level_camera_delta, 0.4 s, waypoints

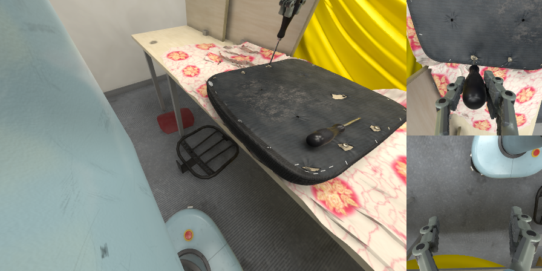R 252 360 -198, 0 100 0, -55 0 83, 104. L 281 91 582, 2 100 3, -91 3 -42, 32. Camera 1078, 0 78 62, 100 0 0

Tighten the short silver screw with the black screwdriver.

R500500500 L498502500501531501491
